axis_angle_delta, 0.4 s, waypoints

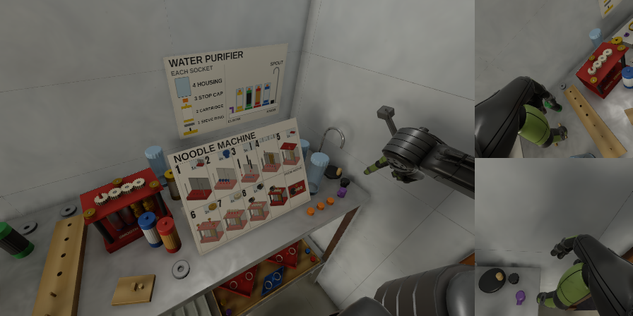R 281 -615 1006, 43 -16 -89, -34 -94 1, 71, tips 15 5 124, 23 89 125, 6 93 125, -10 40 66, -21 40 60. L 421 259 1179, 1 -1 -100, -98 17 -1, 26, tips 15 -19 124, 15 -75 126, 6 -44 74, -10 -40 66, -21 -39 60. Base. Head -28 39. Camera 96 -41 1406, 68 -37 -63, -47 -88 0

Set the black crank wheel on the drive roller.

right position: 2.0 -0.9 -3.7; rotation: -0.26 -0.89 -0.37 2.7; gripper: 3.5; thumb: 0.0 1.9 0.0; index: 0.0 -2.0 0.0; middle: 0.0 -2.1 0.0; little: 0.1 0.0 -0.1
left rotation: -0.50 0.87 0.02 0.1; gripper: 2.6; thumb: 0.0 0.0 0.0; index: 0.0 0.0 0.0; middle: 0.0 0.0 0.0; ring: 0.0 0.0 0.0; little: 0.0 0.0 -0.1
base: 0.0 0.0 0.0
